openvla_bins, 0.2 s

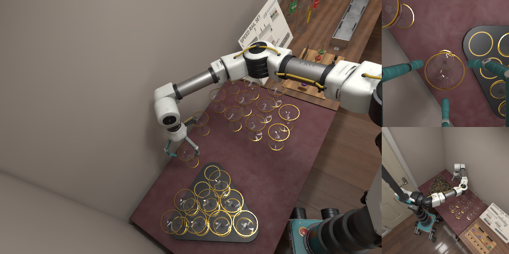R -23 100 1051, 20 52 83, -4 85 -52, 94, tips 0 -54 200, 46 26 200, -46 27 200. Base. Camera 1069, -20 -51 -83

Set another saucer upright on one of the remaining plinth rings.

128 128 129 128 128 128 137 128 128 128 128 128 128 128 128 128 128 128 128
